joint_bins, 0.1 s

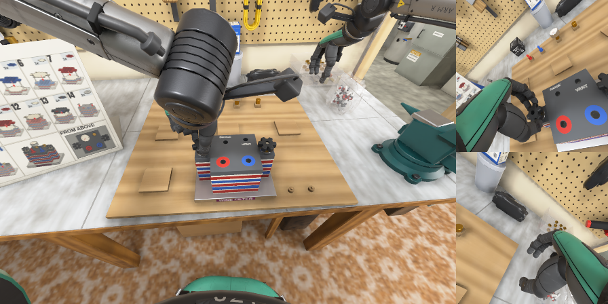R joints 115 38 -112 64 -84 54 -160, 683 -253 145, 0 0 -100, 99 11 0, 45, tips 15 17 124, 24 77 125, 7 77 126, -10 40 66, -22 39 60. L joints 144 29 -115 134 89 -83 114, 357 72 142, 0 10 -100, -95 -31 -3, 26, tips 16 -28 124, 24 -69 125, 6 -69 125, -11 -43 56, -22 -42 51. Torso joints 292. Base. Head 3 44. Camera 115 4 395, 66 4 -75, 5 -100 0

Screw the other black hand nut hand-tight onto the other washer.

128 128 128 128 128 128 128 121 128 128 128 128 128 128 128 128 128 128 128 128 128 128 128 127 150 124 136 116 152 83 30 128 128 128 128 128 128 128 128 128 128 128 128 128 128 128 128 128 128 128 128 128
